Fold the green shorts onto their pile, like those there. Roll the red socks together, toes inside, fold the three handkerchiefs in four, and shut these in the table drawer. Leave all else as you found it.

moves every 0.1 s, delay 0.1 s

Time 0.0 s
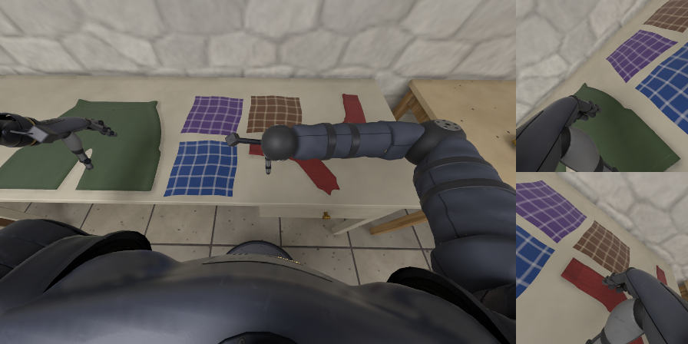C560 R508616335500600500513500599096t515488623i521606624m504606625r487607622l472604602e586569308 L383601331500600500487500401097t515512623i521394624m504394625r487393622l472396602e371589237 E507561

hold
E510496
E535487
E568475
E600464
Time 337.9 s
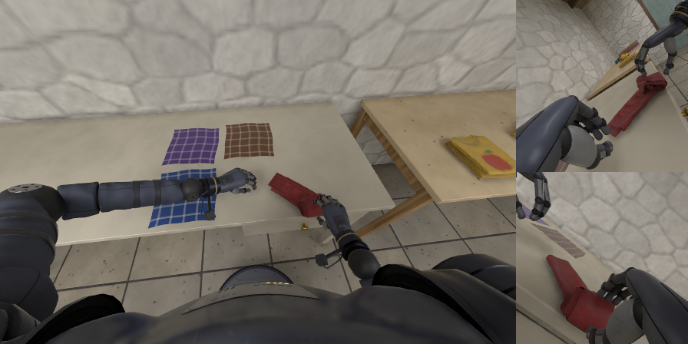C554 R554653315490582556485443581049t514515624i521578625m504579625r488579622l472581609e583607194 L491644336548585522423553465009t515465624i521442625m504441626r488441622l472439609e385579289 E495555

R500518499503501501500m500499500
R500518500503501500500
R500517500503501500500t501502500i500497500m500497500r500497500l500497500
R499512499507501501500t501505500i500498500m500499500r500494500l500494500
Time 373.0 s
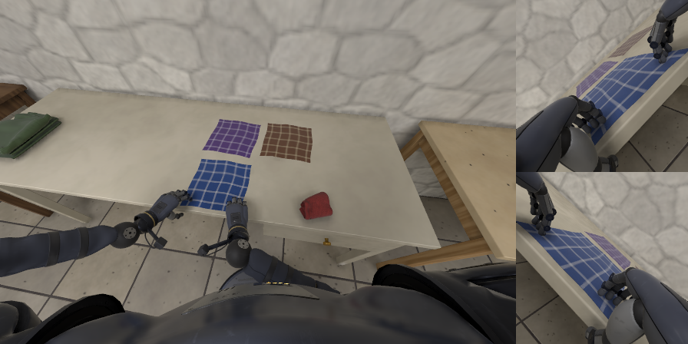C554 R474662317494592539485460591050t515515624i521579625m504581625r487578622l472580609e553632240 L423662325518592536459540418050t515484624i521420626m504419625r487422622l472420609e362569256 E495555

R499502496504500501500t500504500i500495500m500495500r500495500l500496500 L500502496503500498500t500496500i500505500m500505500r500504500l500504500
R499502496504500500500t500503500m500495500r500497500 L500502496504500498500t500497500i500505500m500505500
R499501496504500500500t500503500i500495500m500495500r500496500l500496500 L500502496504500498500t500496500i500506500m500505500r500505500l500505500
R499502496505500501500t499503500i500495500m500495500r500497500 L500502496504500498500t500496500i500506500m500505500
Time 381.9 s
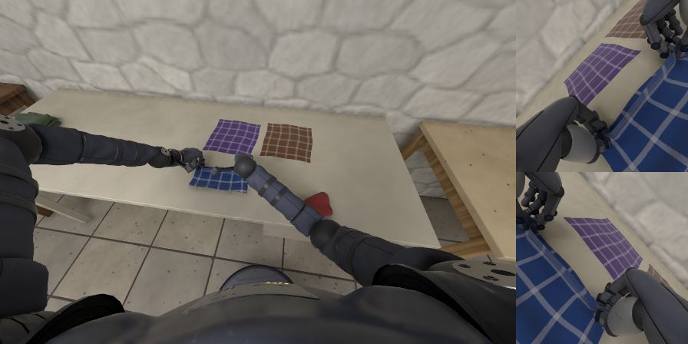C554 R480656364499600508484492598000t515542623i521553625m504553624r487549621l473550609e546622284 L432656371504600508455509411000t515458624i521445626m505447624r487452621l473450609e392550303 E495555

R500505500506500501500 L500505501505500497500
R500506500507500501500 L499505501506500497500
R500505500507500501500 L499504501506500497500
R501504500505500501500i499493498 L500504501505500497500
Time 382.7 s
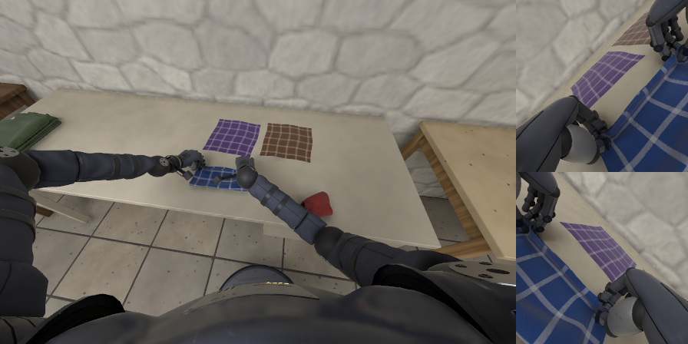C554 R480658366497598522484478596001t515540623i521555625m504556624r487555622l472557609e548624280 L433658373510597520456522413001t515460623i521445625m504444625r487446621l473444610e385561297 E495555

R500499502503500501500t500490502i500507501m500506501r500507500l500506500 L501499501503500498500t500510501i500493500m500494501r500492500l500492500
R499499501503500500500t500491501i500505500r500505500l500505500 L501499501503500498500t500510501r500493500l500494500
R499500501504500500500t500489501i500504500m500504500r500505500l500506500 L501500501504500498500t500511501i500495500m500495500r500494500l500494500
R500500502504500501500t500491501i500503500r500503500 L501500501504500498500t500510501m500496500l500496500
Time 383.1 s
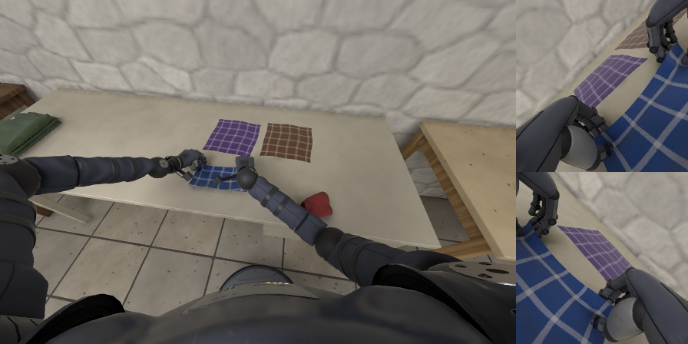C554 R480657367496596527484473595016t515531624i521562625m504562625r487563621l472564609e548624279 L433657374513596525457528414017t515469624i521438625m504438625r488437621l472435609e383564294 E495555

R500500502504500501500t501490500i500504500m500504500r500504500l500505500 L501500501503500498500t500510501i500496501m500496500r500496500l500496500
R500500502504500501500t500490500i500504500m500504500r500504500l500504500 L501500502503500499500t500511500i500496500m500496500r500496500l500496500
R500499504504500501500t500490500i500504500m500505500r500505500l500504500 L501499503504500498500t500511500i500496500m500496500r500496500l500496500
R500498506504500501500t500490500i500504500m500504500r500504500l500504500e502498502 L502498505504500498500t499510500i500496500m500496500r500496500l500496500
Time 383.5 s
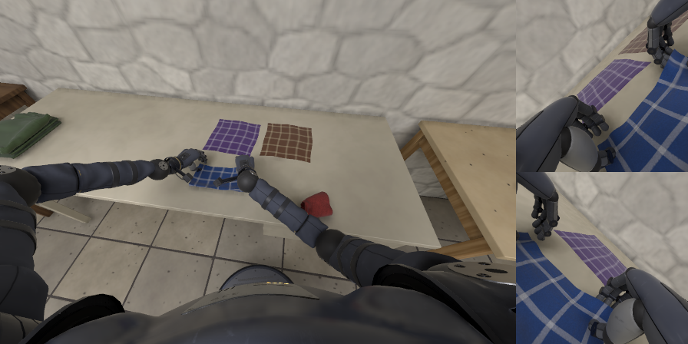C554 R479656368494594533485467593030t515523624i521567625m504567625r487568621l472570609e549625278 L434656376515594530457533416031t515478624i521433625m504432625r487432621l472430609e381569291 E495555

R501498508503500500500r500503500e502497505 L501499508503500498500
R502499510502500500500t500494500i500504500m500503500r500503500l500504500e500497506 L502499510t499507500i500497500m500497500r500497500l500496500
R501498510500500500500 L503499509499500500500t500504500
R501496509498500500500t499498501i500503500m500503500r500503500l500503500 L503496509498500501500i500497500m500497500r500497500l500497500
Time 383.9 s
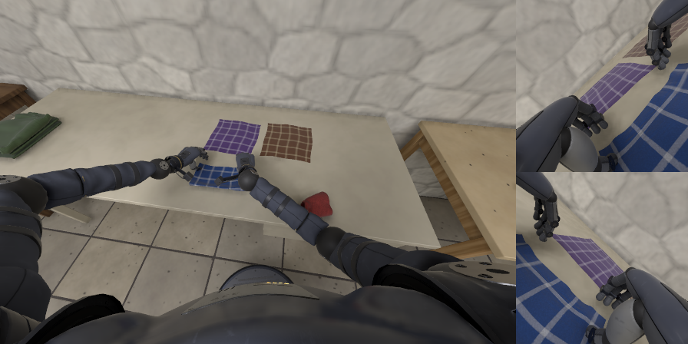C554 R480656372494593535485464592042t516515624i521572625m504571625r487572621l472574609e549624281 L435656379516594531458535417042t515485624i521429625m504429625r487428621l472426609e382572291 E495555

R500493507497500500500t499501501 L502493507498500501500t499501501
R500490504497500499500t499504500i500502500m500503500r500503500l500502500 L502489504498500501500t500497501i500497500m500498500r500497500l500498500
R499487502t500504500m500502500 L501488502498500501500t500495500
R500489501499500500500t500503500r500501500 L500489502499500501500i500499500
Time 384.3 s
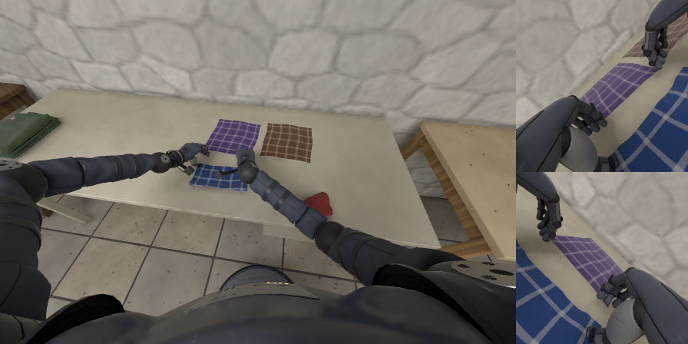C554 R480652374495595532485468593042t515517624i521574626m504574625r487575621l472577609e548622284 L435652381515595529457532415043t515484625i521426626m504426625r487425621l472423609e384565295 E495555

R500494501t500502500 L501494501499500501500
R500498501499500500500
Lt500499500
hold
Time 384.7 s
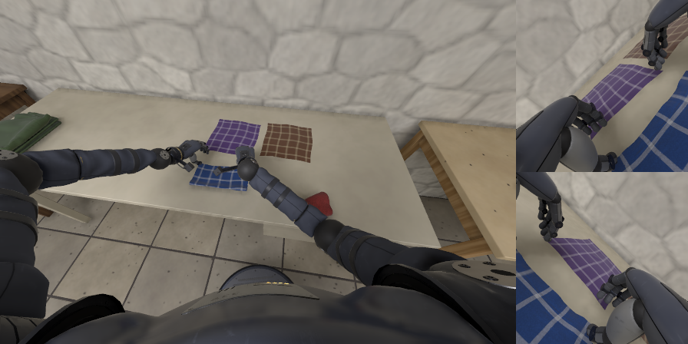C554 R480651374495595530485469594041t515519624i521574626m504575625r487575621l472577609e548622284 L435650381514595528457531415041t515481624i521425626m504426625r487425621l472423609e385562296 E495555

L499499499500501500500t500502500i500498500m500497500r500498500l500497500
R502501503502500500500 L498496497499505501500
R504503507503500500500 L496493496498509502500t500504500i500496500m500496500r500497500l500496500
R505506509503500500500 L496492496498510502500t500504500i500496500m500497500r500497500l500497500
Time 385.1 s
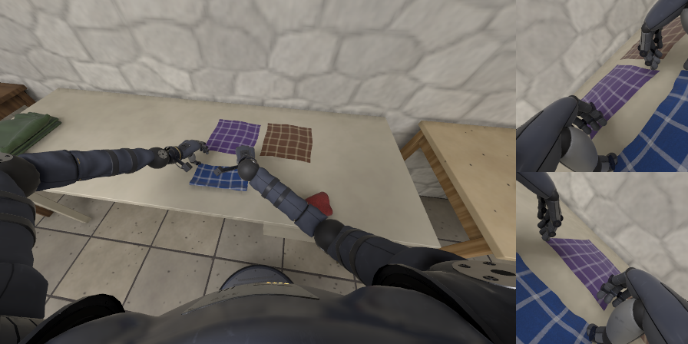C554 R481651376495594533485467593041t515519624i521574626m504575625r487575621l472577609e549622285 L435649380515596525451529418046t515483624i521423626m504423626r487423621l472420609e383563294 E495555

R504506509502500501500t500502500i500499500r500499500 L496492495497510502500m500497500r500497500l500497500
R503508506t500501500m500499500 L497492495497511502500t500504500i500496500m500496500r500496500l500496500
R503510504501500500500 L497493495498511502500r500496500
R501511503 L498494495498511502500t500505500i500496500m500496500r500495500l501497500
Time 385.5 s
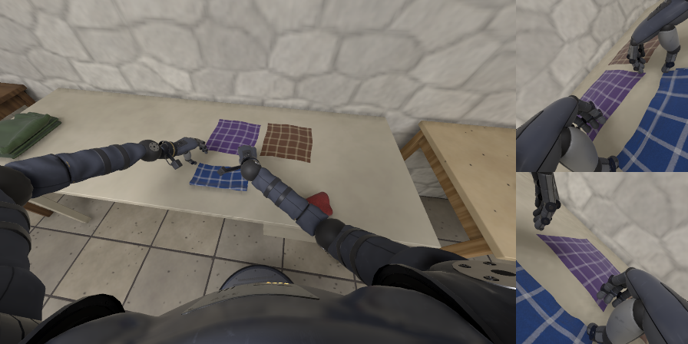C554 R482655379494594535485465592039t515520624i521573626m504574625r487574621l472577609e549622285 L433646378515597519437524426055t515488624i521418626m504418626r487418621l472415609e380566290 E495555

R500510501 L498494495497511502500i500497500l501498500
R500506498 L499495495497511502500t500505500i500495500m500495500r500496500l501498500
R502504496 L500496495497510502500t500503500i500497500l500497500
R502503495 L500497495498510502500t500504500i500495500m501495500r500496500
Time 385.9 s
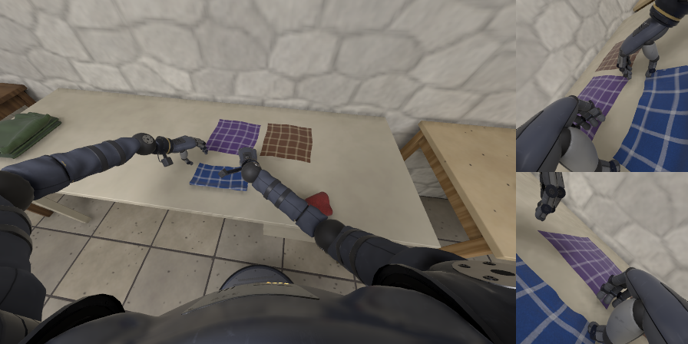C554 R482657379494593535485464592036t515523624i521573626m504574625r487574621l472577609e549622284 L432644376514598513425519436065t515493624i521413626m503413626r487413621l473411609e380567290 E495555

R502502494t500496501 L499497495498511502500t500503500r500496500l500496499
R501502494t500495501 L500498494498511502500t500504500i500496500m500496500r500496500l500495498e503498504
R501502494t500494501 L501497495498511502500t500504500i500497500m500497500r500496500e504497505
R501499495t500493501 L502498495499511502500t500504500i500497500m500497500r500497500l500497499e504498505
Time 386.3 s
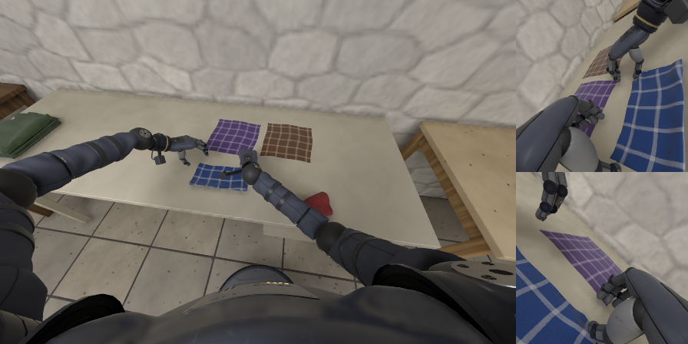C554 R483657376494593535485464592036t515523624i521573626m504574625r487574621l472577609e550623283 L432643373513599508415515449074t515497624i521409626m504409626r487408621l473407608e381567291 E495555

R501495497 L503499494499511502500t500504500i500497500m500496500r500496500l500497499
R501492499t500494500 L503499493499511503500t500503500i500497500
R501490500t500500499i500501500 L504499493499510503500t500504500i500496500m500496500r500496500l500497499
R505486499t500502499e507498503 L505499493499510502500
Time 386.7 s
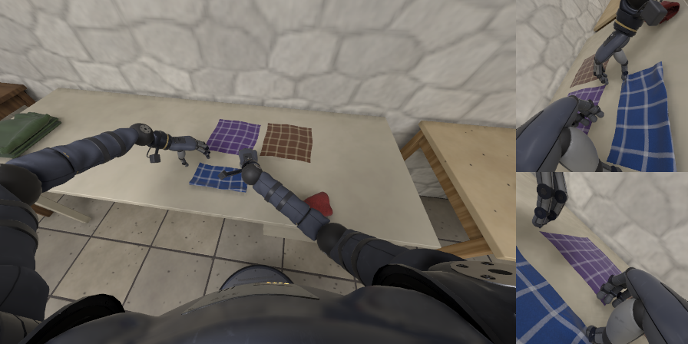C554 R483654375494594535485465592042t515516625i521574626m504574625r487574621l472577609e550623282 L433642370510599505408511464083t515502624i521404626m504404626r487404621l473404606e383567293 E495555

R510483498t500503500e512498503 L506498493498511502500t500504500i500496500m500496500r500496500l500497498
R514484498 L506499493498511503500i500498500
R516487498 L507500493499511503500t501502500i500498500m500497500r500497500l499496498
R518491497 L509501493500509502500l499496498
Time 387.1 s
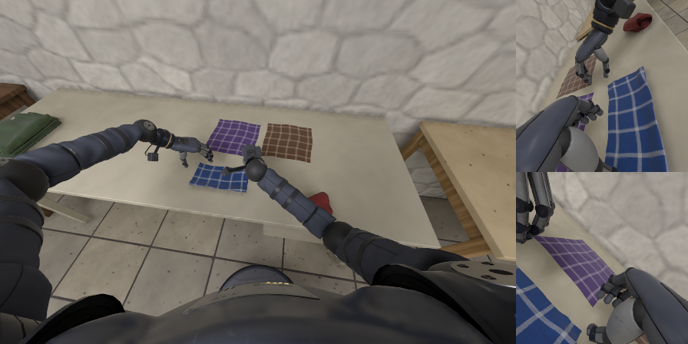C554 R488647375494593535485464592040t515519625i521574626m504574625r487574621l472577609e556623283 L436642367507600502402507479091t515506624i521400626m504400626r487400621l473403606e385566295 E495555

R520493497 L512503494500508501500t500502500i500498500m500498500r500498500l499495498
R521494496e522498500 L514504494499507501500
R521496496e524497501 L514504495499507502500t500502500i500498500m500498500r500498500
R521497496e521498498 L514503495500507502500l500498499
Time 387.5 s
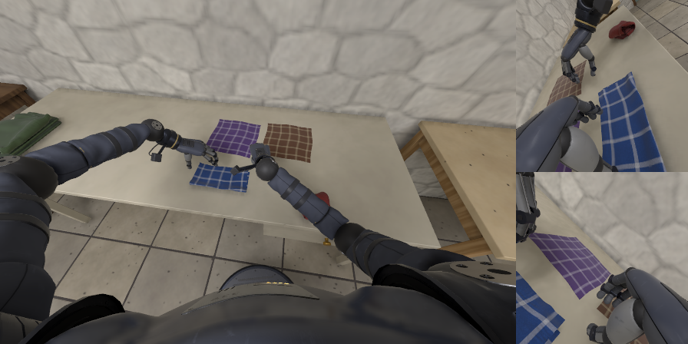C554 R497644373495593535485464592040t515519625i521574626m504574625r487574621l472577609e565622282 L441643364505600500401505490096t515509624i521398625m504398626r487398621l472399604e388567298 E495555

R521497496499500500500 L513503494500506502500t500502500i500498500m500498500r500498500
R521497495 L513504494500506501500
R521498495 L514504494500507501500t500502499i500497499m500497499r500498500l500499499
R521499496 L514504494500507502500m500498500
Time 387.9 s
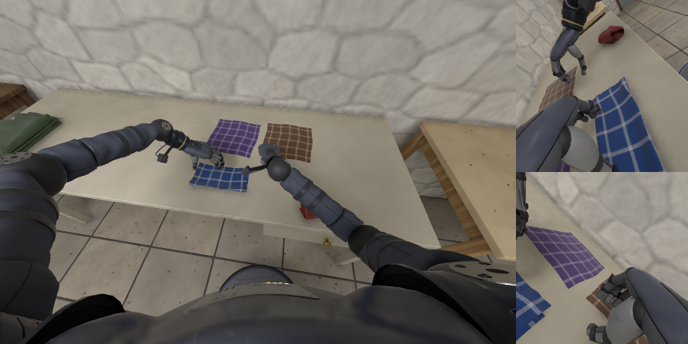C554 R506643371495594534485465592040t515519625i521574626m504574625r487574621l472577609e573622279 L447645362503600500400503501097t515511623i521396625m504396625r487395622l472398603e391567300 E495555

R521499496 L514504495500507502500t500502500i500498500m500498500r501498500l500498499
R521499496 L513503495500507501500e508499506
R519499496 L512503495500506501500m500499500r500499500e507498505
R512500497499500500500 L508502497500504501500
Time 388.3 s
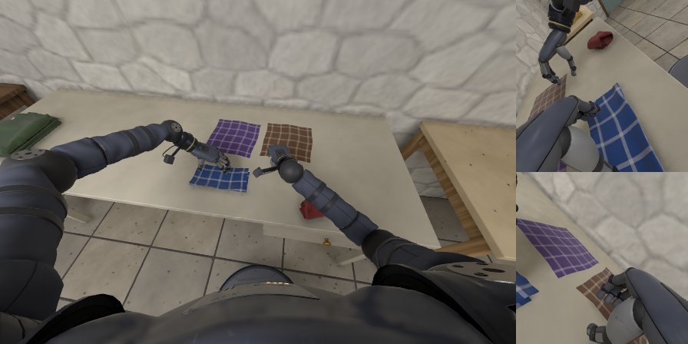C554 R515643369494594534485465593040t515519625i521574626m504574625r487574621l472577609e581620276 L453647359500600500401500511097t515512623i521396625m504394625r488393621l472396603e394567302 E495555

hold
hold
hold
hold
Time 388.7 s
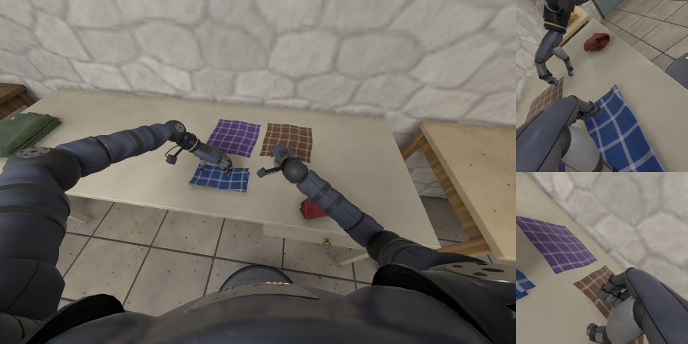C554 R516643369494594534485466593040t515519625i521574626m504574625r487574621l472577609e582620276 L453647359500600500401500512097t515512623i521396625m504394625r487393621l472396602e395567303 E495555

hold
Le499508497
Le498517493
L500500500e499521492
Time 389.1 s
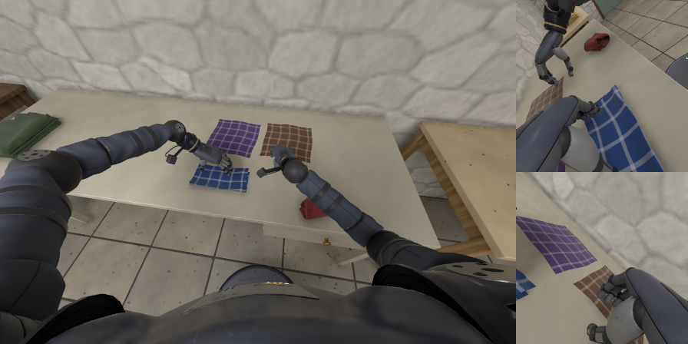C554 R516643369494594534485466593040t515519625i521574626m504574625r487574621l472577609e582620276 L453647359500600500401500512097t515512623i521396625m504394625r487393621l472396602e394571301 E495555

Le500521492
Le501521492
Le503521492
Le505521492
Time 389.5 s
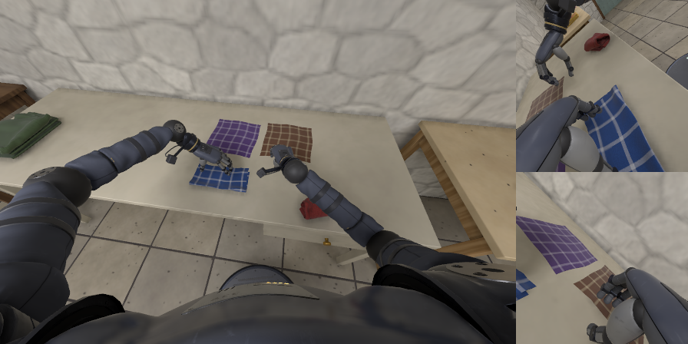C554 R516643369494594534485466593040t515519625i521574626m504574625r487574621l472577609e582620276 L453647359500600500401500512097t515512623i521396625m504394625r487393621l472396602e395580298 E495555

Le506521493
Le507521493
Le509521493
Le511521493
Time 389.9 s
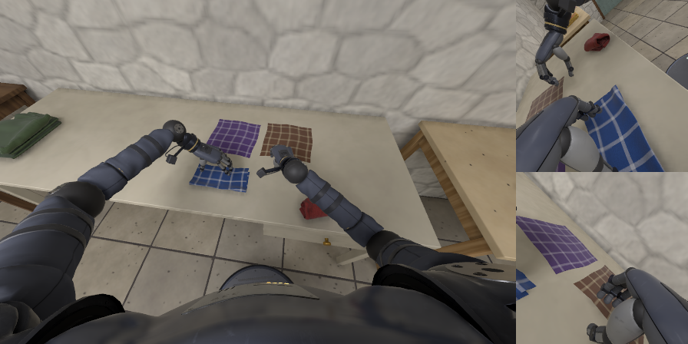C554 R516643369494594534485466593040t515519625i521574626m504574625r487574621l472577609e582620276 L453647359500600500401500512097t515512623i521396625m504394625r487393621l472396602e398589295 E495555

Le512520494
Le514520494
L500502500
L501506500
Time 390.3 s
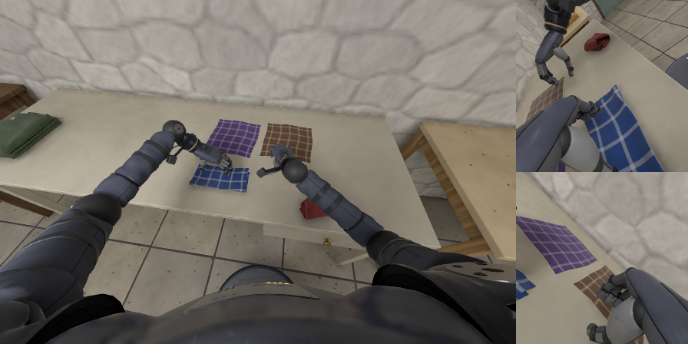C554 R516643369494594534485466593040t515519625i521574626m504574625r487574621l472577609e582620276 L453647359500600500401500512097t515512623i521396625m504394625r487393621l472396602e403597292 E495555

L501509500500500500500
L502512500
L502514500500500499500
L502514500
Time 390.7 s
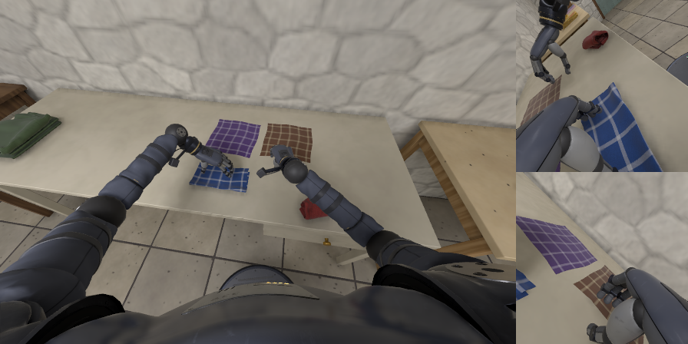C554 R516643369494594534485466593040t515519625i521574626m504574625r487574621l472577609e582620276 L454652359501600500401501512097t515512623i521396625m504394625r487393621l472396602e405599292 E495555

L502514500
L501514500
L501512500500500499500
L501509500
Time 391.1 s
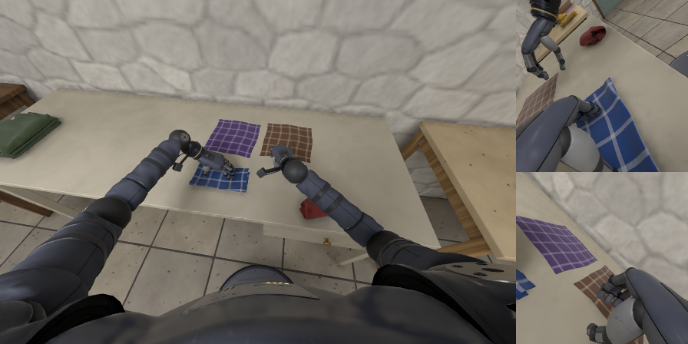C554 R516643369494594534485466593040t515519625i521574626m504574625r487574621l472577609e582620276 L454658359501600500401501512097t515512623i521396625m504394625r487393621l472396602e406600292 E495555

L498505500500498500500
L494502500500494500500
L490502499500492500500
L487502499500491500500t501500500m500501500
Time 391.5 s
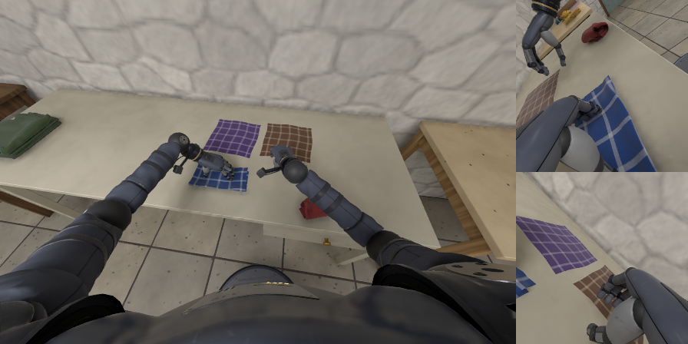C554 R516643369494594534485466593040t515519625i521574626m504574625r487574621l472577609e581620276 L453659359502600500400502505097t514513623i521396625m504393625r487393621l472396602e405601290 E495555

L486502499500489500500
L486502499500488500500t502499500m500502500
L484502499500488500500
L484502499500487500500
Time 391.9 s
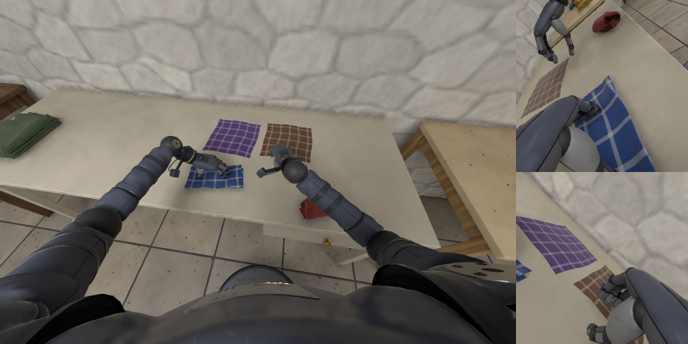C554 R516643369494594534485466593040t515519625i521574626m504574625r487574621l472577609e582620276 L447659359502600501401502489097t515512623i521396625m504393625r487393621l472396602e400602285 E495555

L483502498499486500500
L482502498499486500500
L481502499500485500500t501501500
L481502499500485500500
